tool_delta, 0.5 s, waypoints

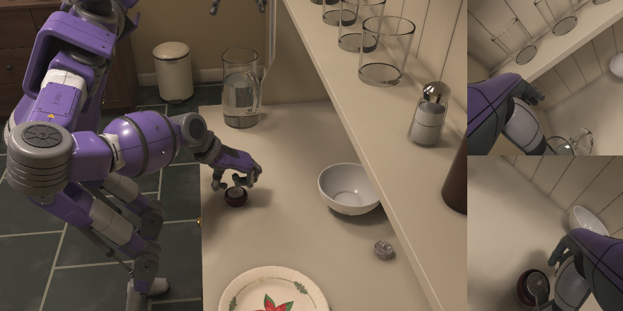R -21 700 769, 0 100 0, 97 0 24, 26, tips 16 18 106, 16 75 107, 6 44 74, -10 40 66. L -5 378 1057, 0 100 0, -100 0 -8, 96, tips 15 12 123, 21 -106 124, 4 -106 125, -13 -107 122. Camera 743, -2 62 79, 100 4 0

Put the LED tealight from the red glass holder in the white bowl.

R501499523500500500501t500499500i499501500m500500500r500500501 L500500500
